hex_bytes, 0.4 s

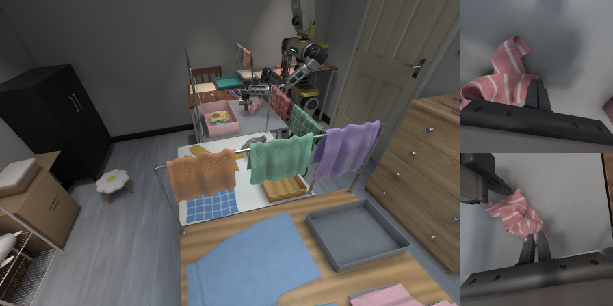R 216 706 1636, -29 96 -6, -20 0 98, 8. L 96 788 1548, 6 97 25, -100 5 3, 1. Base. Camera 1583, -4 64 77, 100 6 0

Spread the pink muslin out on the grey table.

8338157CE80781E7FEF567E27F46DC81885E8EAFFF800800800
